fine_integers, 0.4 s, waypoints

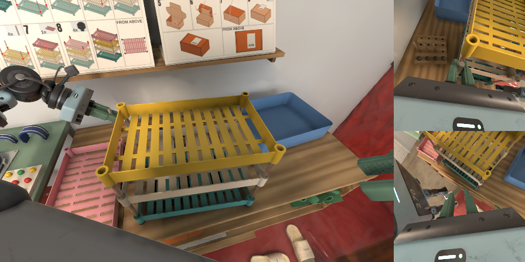R 297 -147 459, 15 55 -82, 96 -27 0, 24. L 472 373 286, 35 -70 -62, -89 -45 0, 11. Base. Head 15 46. Camera 161 21 623, 67 18 -72, 26 -97 0
29718,-14685,45871,-21502,-16244,-6713,2368,47166,37250,28611,21113,-13002,10231,1079,0,0,0,2608,8013

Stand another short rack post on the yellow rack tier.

29723,-14689,45872,-21506,-16246,-6716,2368,37687,33215,40688,18498,-14432,9974,7,2,-4,1,2600,8012
